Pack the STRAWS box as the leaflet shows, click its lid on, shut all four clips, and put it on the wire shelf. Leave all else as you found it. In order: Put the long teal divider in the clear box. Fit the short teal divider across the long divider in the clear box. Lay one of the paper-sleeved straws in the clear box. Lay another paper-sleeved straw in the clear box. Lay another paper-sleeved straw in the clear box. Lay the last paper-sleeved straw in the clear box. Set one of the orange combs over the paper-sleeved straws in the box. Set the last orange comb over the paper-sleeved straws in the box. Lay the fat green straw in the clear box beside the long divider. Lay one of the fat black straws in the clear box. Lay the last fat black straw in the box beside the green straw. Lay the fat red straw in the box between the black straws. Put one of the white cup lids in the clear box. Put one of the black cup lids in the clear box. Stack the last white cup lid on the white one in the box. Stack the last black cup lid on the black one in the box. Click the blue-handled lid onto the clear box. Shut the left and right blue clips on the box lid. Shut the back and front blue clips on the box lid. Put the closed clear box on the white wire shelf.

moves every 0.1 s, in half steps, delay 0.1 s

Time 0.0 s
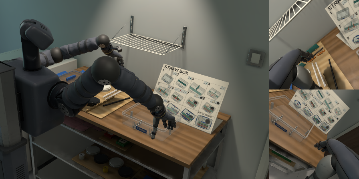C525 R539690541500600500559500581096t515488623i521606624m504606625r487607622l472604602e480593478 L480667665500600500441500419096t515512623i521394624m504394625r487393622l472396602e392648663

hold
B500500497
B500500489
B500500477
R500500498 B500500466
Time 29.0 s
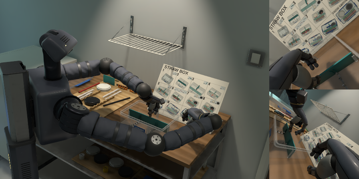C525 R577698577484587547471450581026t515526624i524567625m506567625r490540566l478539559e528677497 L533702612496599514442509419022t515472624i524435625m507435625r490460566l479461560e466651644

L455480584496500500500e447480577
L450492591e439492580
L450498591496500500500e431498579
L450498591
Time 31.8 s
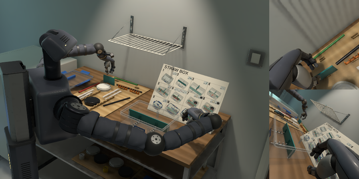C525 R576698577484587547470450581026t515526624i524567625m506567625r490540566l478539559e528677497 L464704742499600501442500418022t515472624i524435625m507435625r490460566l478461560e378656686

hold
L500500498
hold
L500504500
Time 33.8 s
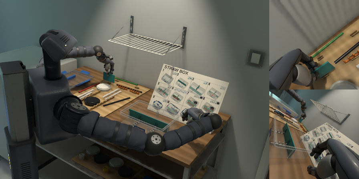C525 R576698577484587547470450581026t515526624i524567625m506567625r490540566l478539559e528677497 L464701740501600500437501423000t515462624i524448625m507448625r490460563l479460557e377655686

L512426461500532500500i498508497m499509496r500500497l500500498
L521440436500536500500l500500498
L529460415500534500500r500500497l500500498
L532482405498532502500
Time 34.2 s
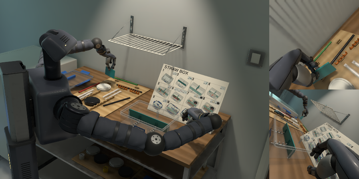C525 R576698577484587547470450581026t515526624i524567625m506567625r490540566l478539559e528677497 L469690728501600501421501439000t515462623i524448625m507448626r490460560l479460554e374654685

L535494401498530502500m498509495r500499497l500499498
L535500399498530500500e500492498
L535500399500530500500
L535498401500528500500r499499499l500499499
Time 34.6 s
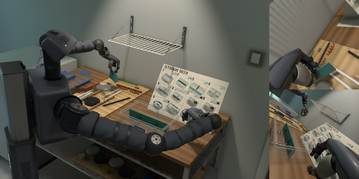C525 R576698577484587547470450581026t515526624i524567625m506567625r490540566l478539559e528677497 L477690703500600501408500461000t515462623i524448625m505448625r490459557l479459552e375653685

L537500401498528500500
L539502402498530500500
L543500402498532500500r500499499l500499499
L546498404500532500500
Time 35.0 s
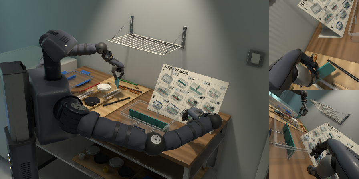C525 R576698577484587547470450581026t515526624i524567625m506567625r490540566l478539559e528677497 L484690684500600500402500480000t515462623i524448625m505448625r490459557l478458552e381652686

L550500407500530500500
L552500409498530500500e558486504
L556500411498530500500
L560498414500528498500
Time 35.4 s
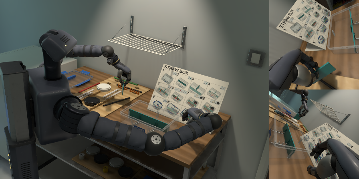C525 R576698577484587547470450582026t515526624i524567625m506567625r490540566l478539559e528677497 L497690661500600500400500506000t515462623i524448625m505448625r490458556l478458551e395650687

L565500417500528498500
L569500421500528500500
L573498423500528500500e590490482
L574498426500528500500e591492476
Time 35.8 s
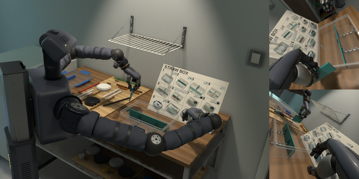C525 R576698577484587547470450582026t515526624i524567625m506567625r490540566l478539559e528677497 L510690646500600500403500525000t515462623i524448625m505448625r490458556l478458551e414649684

L576498430500528498500e592498470
L578500430498528498500t501485495m500510495r500499500e590502463
L578500432498530500500
L569500437500530500500
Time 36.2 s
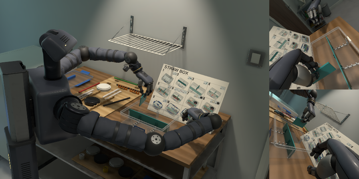C525 R576698577484587547470450582026t515526624i524567625m506567625r490540566l478539559e528677497 L527689630500600500411500546000t515462624i524448625m506448625r490458556l478458551e435649676

L558502446500526498500
L542508462500516498500
L524514478
L509510491
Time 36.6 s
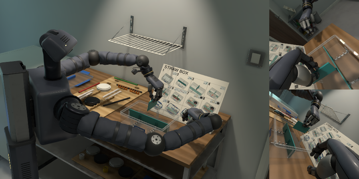C525 R577698577484587547471450582026t515526624i524567625m506567625r490540566l478539559e528677497 L537691621500600500418500557000t515462624i524448625m506448625r490457556l478458551e446651668

hold
hold
L500498500
hold
L500500500498500498500
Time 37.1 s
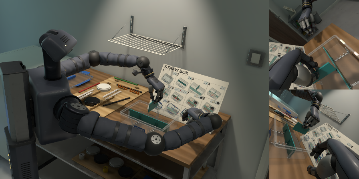C525 R576698577484587547470450581026t515526624i524567625m506567625r490540566l478539559e528677497 L537692621500600500418500557000t515462624i524448625m506448625r490457556l478458551e446652668

L500502500496502496500
L500504500497502494500
L498504500497502492500
L498504500497502492500
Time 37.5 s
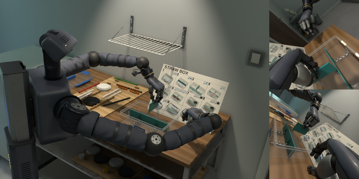C525 R576698577484587547471450581026t515526624i524567625m506567625r490540566l478539559e528677497 L538692621505600497419505558000t515462624i524448625m506448625r490457556l478458551e445654669

L498504500497502494500
L500508500496502496500
L500516500
L502518500
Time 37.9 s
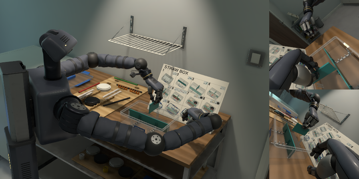C525 R576698577484587547470450581026t515526624i524567625m506567625r490540566l478539559e528677497 L538694621508600495419509559000t515462624i524448625m506448625r490457556l478458551e443656670

L504514502
L504514504e502502500
L500518502e498502502
L500520500
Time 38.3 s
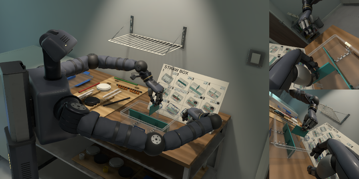C525 R576698577484587547470450581026t515526624i524567625m506567625r490540566l478539559e528677497 L538698621508600495419509559000t515462624i524448625m506448625r490457556l478458551e443657670

L500518500
L500516500
L498514500
L500510500
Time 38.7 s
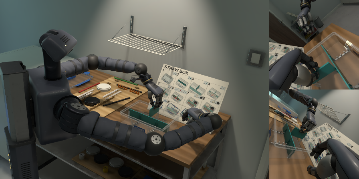C525 R576698577484587547470450581026t515526624i524567625m506567625r490540566l478539559e528677497 L538702621508600495419509559000t515462624i524448625m506448625r490457556l478458551e443659670

L500506500
hold
hold
hold
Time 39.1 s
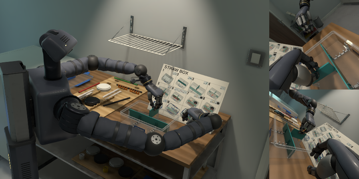C525 R576698577484587547470450581026t515526624i524567625m506567625r490540566l478539559e528677497 L538703621508600495419509559000t515462624i524448625m506448625r490457556l478458551e443660670

L500510500
L500522500
L500528500
L500528500
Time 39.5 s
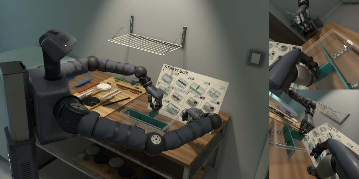C525 R576698577484587547470450581026t515526624i524567625m506567625r490540566l478539559e528677497 L538707621508600495419509559000t515462624i524448625m506448625r490457556l478458551e443662670

L500530500
L500526500t501488496i498506498m500507496
L500516500t500496499i499502499m500503499
Lt500501500i500499500m500499500
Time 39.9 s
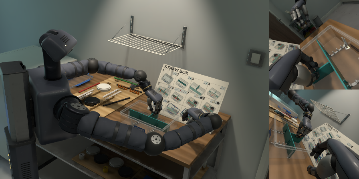C525 R576698577484587547470450581026t515526624i524567625m506567625r490540566l478539559e528677497 L538712621508600495419509559000t515463624i523448625m506448626r490457556l478458551e443664670

Lt500502500i500498500m500498500
Lt500503500i500497500m500496500
Lt500504500i500496500m500496500
Lt500510500i500489500m499488500r500500503l501502502
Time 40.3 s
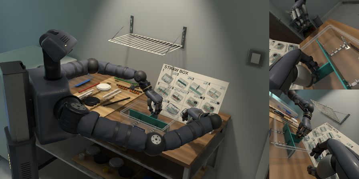C525 R576698577484587547471450581026t515526624i524567625m506567625r490540566l478539559e528677497 L538712621508600495419509559006t515466624i524445625m506445626r490457556l478458551e443665670

Lt500507500m500490500r500501504l500501503
Lt500504500r500502507l500501504
Lr500501504l500501503
Lr500499503l501503504
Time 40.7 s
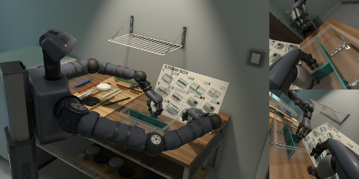C525 R576698577484587547470450581026t515526624i524567625m506567625r490540566l478539559e528677497 L538712621508600495419509559022t515472624i524435625m506435626r490459562l478459555e443665670

Lr500500502l501502503
Ll501501504
Lr500500502l500500502
Lr500500502
L500498500r500501501l500499501
L500484500r500501501
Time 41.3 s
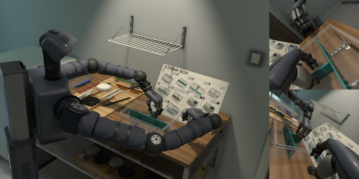C525 R576698577484587547470450581026t515526624i524567625m506567625r490540566l478539559e528677497 L538712621508600495419509559022t515472624i524435625m506435626r490459565l479462559e443665670

L500468500e500476502
L500456500
L498450500
L498458500
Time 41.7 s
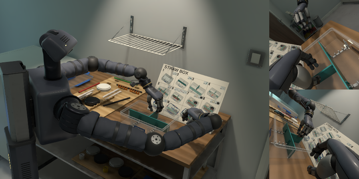C525 R576698577484587547470450581026t515526624i524567625m506567625r490540566l478539559e528677497 L538705621508600495419509559022t515472624i524435625m506435626r490460566l479461560e443659670

L500470500
L500486500
hold
hold
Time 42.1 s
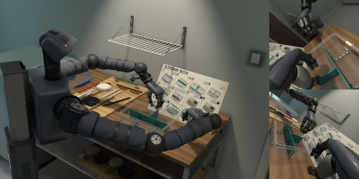C525 R576698577484587547470450581026t515526624i524567625m506567625r490540566l478539559e528677497 L538699621508600495419509559022t515472624i524435625m506435626r490460566l479461560e443658670

Lt500501501i500498501m500500499
Lt500509502i499488503m499509493
Lt500523502i497474502m499519477
Lt500533499i494468499m499521461
Lt500530497i495471496m501512463
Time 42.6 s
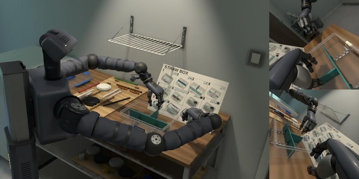C525 R576698577484587547470450581026t515526624i524567625m506567625r490540566l478539559e528677497 L538699621508600495419509559052t515498626i520406627m506456595r490460566l479461560e443658670

Lt500520497i494483496m501504474
hold
Lm500501494
Lm500499496
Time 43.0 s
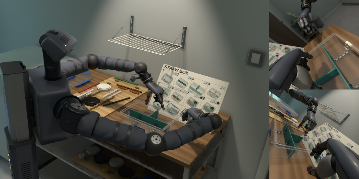C525 R576698577484587547470450581026t515526624i524567625m506567625r490540566l478539559e528677497 L538699621508600495419509559070t515512623i515395624m506457577r490460566l479461560e443658670

L493498509t501488501i500508501
L483494528498500498500t500484501i500512501
L468494551496500496500t500485501i500512501
L456496574493498491500t500488500i500507499
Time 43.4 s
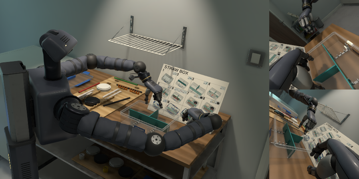C525 R577698577484587547471450581026t515526624i524567625m506567625r490540566l478539559e528677497 L535698627510599494420511558050t515497624i515408626m506456574r490460566l479461560e438659674

L449500585491498489500t500487500i500508499e417518543
L444500589493500491500t500487500i500511500e418514537
L444500589493500491500t500488500i500512500e422518530
L446500589493500491500t500490500i500512500e423520524
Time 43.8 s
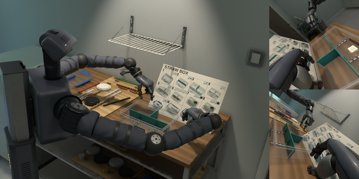C525 R576698577484587547471450581026t515526624i524567625m506567625r490540566l478539559e528677497 L524698646517598489420521557031t515483625i515419626m506456574r490460566l479461560e420663682

L446500591493500491500t500492500i500512500e428516518
L446502591493500491500t500492500i500512500
L446502591t500491500i500512500
L446500589t500498499i500504499l500500499
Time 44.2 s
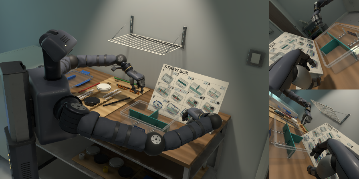C525 R576698577484587547470450581026t515526624i524567625m506567625r490540566l478539559e528677497 L512698666524596484422528556014t515473625i515433626m506456574r490460566l479461560e405667686

L446500587502500504500t501491498i501509498m500500498r500500498l500500498
L448500587505500509500t500499500i500502500m500501500r499500500l500501500e475488503
L450498589507500511500t501494499i501507499m500500499r500500499l500500499e484482502
L450498589509500513500t501490497i502511497m500500497r500500498l501499498
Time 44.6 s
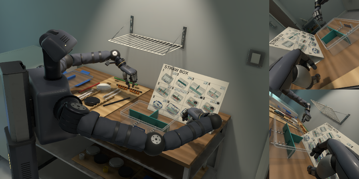C525 R576698577484587547470450581026t515526624i524567625m506567625r490540566l478539559e528677497 L499698688518598488420522556004t516467624i516440625m506457573r490460565l478461559e399665687

L448500587509500513500t500501500i499500500m500500501r500500501l501500500
L448500587507498511500t500496499i500503499m501500500r499500500l501500500
L449508585509498513500t499505502i498493502m500500503r500500502l500501502
L451520583510500515500t500498500i500502500m500500501l500500501
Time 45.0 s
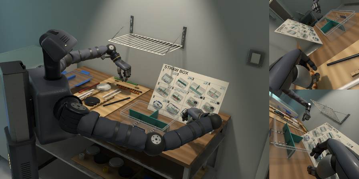C525 R576698577484587547470450581026t515526624i524567625m506567625r490540566l478539559e528677497 L489699706511599493419513557000t516464623i516443624m507457573r490460565l479461559e399663687

L460538570510500515500t500492498i501508498m500500497r500499498l500500498
L473558549509500513500t500502501i500497501m500500501r500500501l500500501e514502498
L485562529507500511500m500500501r500500501l500500501
L495548512i499492502
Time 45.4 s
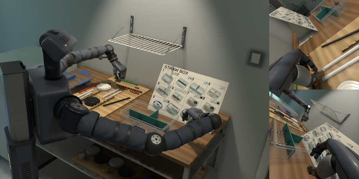C525 R576698577484587547471450582026t515526624i524567625m506567625r490540566l478539559e528677497 L482710718501600499418502557000t515464624i516442625m506457574r490460566l478461559e403664686

L500530502
L500512500502500500500
hold
hold
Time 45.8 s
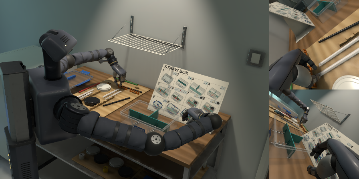C525 R576698577484587547470450581026t515526624i524567625m506567625r490540566l478539559e528677497 L482714718500600500418500557004t515467624i516439625m506456574r490460566l478461560e403665686

L498512496
L497522494
L494526495
L496526498
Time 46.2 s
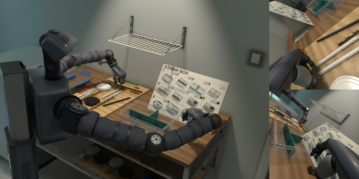C525 R576698577484587547470450581026t515526624i524567625m506567625r490540566l478539559e528677497 L481718717500600500418500557004t515467624i516439625m506456574r490460566l478461560e402667686

L500524498
L500520498
L500512500
hold
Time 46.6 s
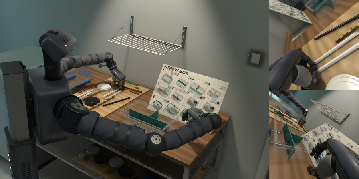C525 R576698577484587547470450581026t515526624i524567625m506567625r490540566l478539559e528677497 L481721717501600500418500557004t515467624i516439625m506456574r490460566l478461560e402669686

Lt499501500
Lt500496500i500503500
Lt499495500i500504500
hold
Lt499494500i500503500
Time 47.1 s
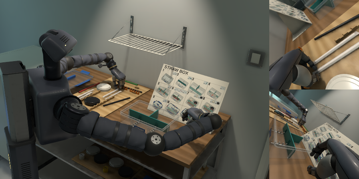C525 R576698577484587547470450581026t515526624i524567625m506567625r490540566l478539559e528677497 L481721717501600500418500557002t515466625i516441626m506457574r490460566l478461560e402669686

Lt500495499i501504499m500500499r500500499l500500499
Lt500492497i501507497m500500497r500500497l501500497
hold
Lt500489497i501508498m500500497r500500497
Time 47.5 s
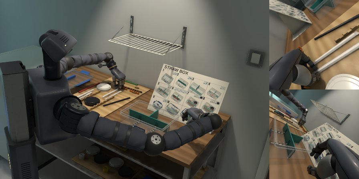C525 R576698577484587547470450581026t515526624i524567625m506567625r490540566l478539559e528677497 L481721717500600500418500557001t515466625i516443625m507456572r490460564l479461557e402669686

Lm500500497r500500497l501500497
Lm500500497
Lm500500497r500500497
L502504500m500500497r500500497l500499498
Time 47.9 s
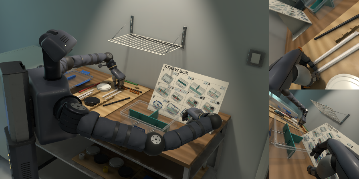C525 R576698577484587547470450581026t515526624i524567625m506567625r490540566l478539559e528677497 L481721717500600500418500557001t515465625i516443626m507456568r490460560l479461555e402669686

L502502500
L502500500m500500497r500499498
Ll500499499
L500498500
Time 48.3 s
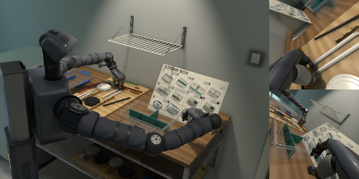C525 R576698577484587547470450581026t515526624i524567625m506567625r490540566l478539559e528677497 L481721717500600500418500557001t515465625i516443626m507456565r490459558l479459553e402669686

L500494500
L500486500500498500500t501490497m500499499r499499499
L500472500502494500500
L498456498502490498500
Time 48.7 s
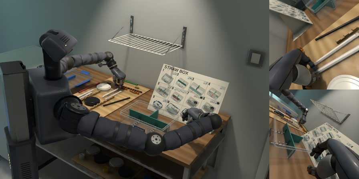C525 R577698577484587547471450582026t515526624i524567625m506567625r490540566l478539559e528677497 L482717717500600501416500555001t515465625i516442626m507455564r490458558l479459553e401667686

L501438490503480494500
L504428482505472492500e445470504
L508432467505466492500
L514446449505464492500
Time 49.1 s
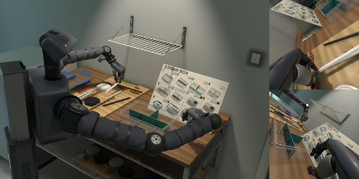C525 R576698577484587547470450581026t515526624i524567625m506567625r490540566l478539559e528677497 L483704713504600504408502538001t515465625i516442626m507455564r490458558l479459553e390662687

L520464430505464490500
L525480416505464490500
L528490406505464490500
L531496399505464490500
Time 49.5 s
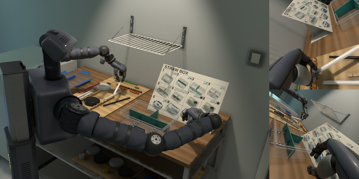C525 R576698577484587547470450581026t515526624i524567625m506567625r490540566l478539559e528677497 L489698693510599512401509509001t515465625i516442626m507455564r490458558l479459553e382660686

L532502393503464490500
L532502393503464490500
L531502395505464492500e556500506
L533502397505464492500
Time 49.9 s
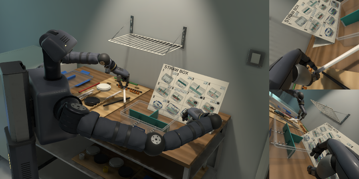C525 R576698577484587547470450582026t515526624i524567625m506567625r490540566l478539559e528677497 L494699673512598517402514486001t515465625i516442626m507455564r490458558l479459553e388660687

L533500397505464490500
L533500397505462490500
L533498397505462490500e637512477
L533500397505464490500e647508460
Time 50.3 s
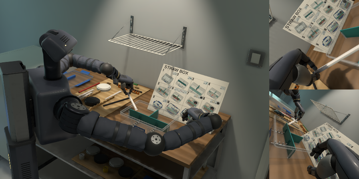C525 R576698577484587547470450582026t515526624i524567625m506567625r490540566l478539559e528677497 L502698648514596525413524458001t515465625i516442626m507455564r490458558l479459553e414663684

L533500397507464493500e651508444
L531502397507464493500e651510422
L531504403505462492500e638482412
Re500500500 L528508410505464492500e621432404
